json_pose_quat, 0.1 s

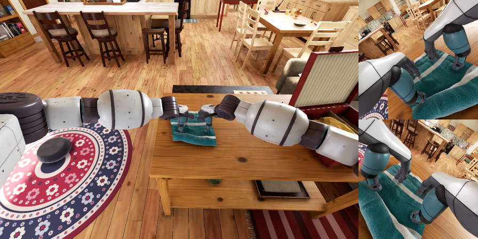R 785 -141 822, 1 9 -100, 98 22 3, 55, tips 21 20 154, 30 96 155, 6 96 155. L 782 -22 822, 1 -9 -100, -97 23 -3, 56, tips 21 -20 153, 30 -96 155, 6 -96 155. Base. Head 0 45. Camera 196 0 1449, 71 0 -71, 0 -100 0
{"right": {"position": [0.785, -0.141, 0.822], "rotation": [0.025, -0.625, -0.779, -0.037], "gripper": 0.055, "thumb": [0.021, 0.020, 0.154], "index": [0.030, 0.096, 0.155], "middle": [0.006, 0.096, 0.155]}, "left": {"position": [0.782, -0.022, 0.822], "rotation": [0.023, 0.619, -0.784, 0.039], "gripper": 0.056, "thumb": [0.021, -0.020, 0.153], "index": [0.030, -0.096, 0.155], "middle": [0.006, -0.096, 0.155]}, "base": [0.000, 0.000, 0.000], "head": [-0.002, 0.785]}

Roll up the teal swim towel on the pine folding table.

{"right": {"position": [0.784, -0.144, 0.826], "index": [0.030, 0.097, 0.155]}, "left": {"position": [0.781, -0.022, 0.822], "gripper": 0.055}}
